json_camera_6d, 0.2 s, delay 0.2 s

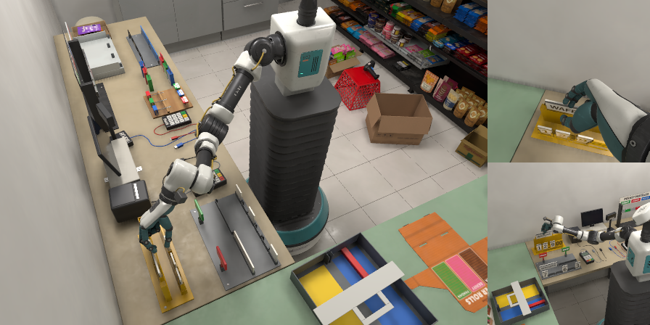R -243 242 1046, 15 93 34, -95 23 -22, 21, tips 15 29 124, 24 65 125, 7 65 125, -10 40 62, -22 40 55. Base. Camera 1139, 0 -66 -75
{"arm": {"position": [-0.243, 0.242, 1.046], "rotation": [0.282, 0.291, -0.914, -0.948, 0.229, -0.220], "gripper": 0.021, "thumb": [0.015, 0.029, 0.124], "index": [0.024, 0.065, 0.125], "middle": [0.007, 0.065, 0.125], "ring": [-0.010, 0.040, 0.062], "little": [-0.022, 0.040, 0.055]}, "base": [0.000, 0.000, 0.000]}

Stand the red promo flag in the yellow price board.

{"arm": {"position": [-0.151, 0.256, 1.074], "rotation": [0.292, 0.311, -0.904, -0.944, 0.247, -0.219], "gripper": 0.022, "thumb": [0.015, 0.028, 0.124], "index": [0.024, 0.065, 0.125], "middle": [0.007, 0.065, 0.125], "ring": [-0.010, 0.041, 0.065], "little": [-0.022, 0.039, 0.057]}, "base": [0.000, 0.000, 0.000]}
